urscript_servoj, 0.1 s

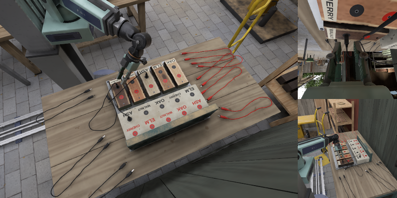R joints 41 80 5 11 -36 -94 112, 281 -374 925, -55 -31 -78, 49 -87 0, 30. Torso joints 696. Base. Camera 373 -808 1606, 5 41 -91, 99 -13 -1
servoj([0.7071, 1.3927, 0.005, 0.011, -0.6312, -1.6452, 1.9598])
rq_move(176)
set_torso([0.696])
set_base([0.000, 0.000, 0.0000])

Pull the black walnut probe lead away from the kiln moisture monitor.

servoj([0.7569, 1.5380, 0.004, 0.009, -0.4358, -1.6845, 1.8841])
set_base([0.000, 0.000, -0.0002])
